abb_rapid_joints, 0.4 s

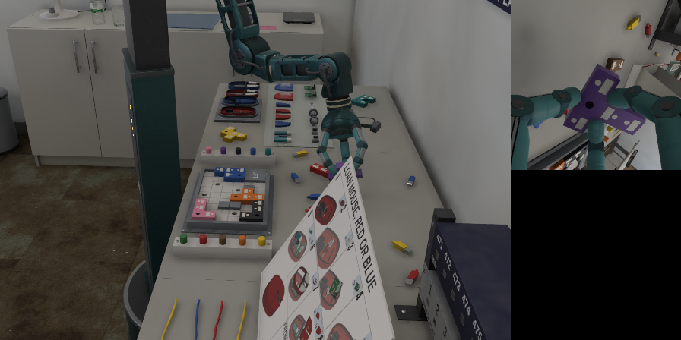R joints 58 14 89 -1 -87 60, 259 -455 89, -22 -73 -65, -45 -51 73, 31, tips 0 -26 152, 20 11 151, -20 11 151. Torso joints 756. Base. Camera -278 -1464 687, 27 84 -47, 95 -30 0
MoveAbsJ [58.5,13.7,88.8,-1.0,-87.3,59.9], vmax, fine, tool0;
g_MoveTo 30.8;
Set_thumb [0.0,-25.9,151.8];
Set_index [19.6,11.3,151.1];
Set_middle [-19.6,11.3,151.2];
Set_torso [756.1];
Set_base [0.0,0.0,0.0];

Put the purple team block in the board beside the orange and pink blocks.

MoveAbsJ [71.0,13.4,89.0,-14.4,-96.0,13.8], vmax, fine, tool0;
g_MoveTo 16.1;
Set_thumb [0.0,-16.9,148.8];
Set_index [16.1,4.3,149.2];
Set_middle [-15.5,4.2,148.4];
